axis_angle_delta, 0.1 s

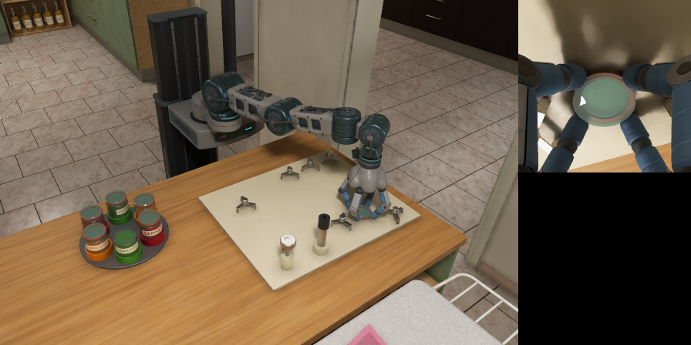R 759 113 28, 3 0 -100, 93 36 3, 52, tips 0 -35 156, 35 0 156, 0 35 157, -36 0 157. Base. Camera 1382 -676 847, -67 46 -58, 56 83 0

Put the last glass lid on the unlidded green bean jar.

position: 0.0 0.0 0.3; gripper: 3.7; thumb: 0.0 1.2 -0.4; index: -1.9 0.0 -0.7; middle: 0.0 -2.1 -0.9; ring: 2.0 0.0 -0.7
base: 0.0 0.0 0.0
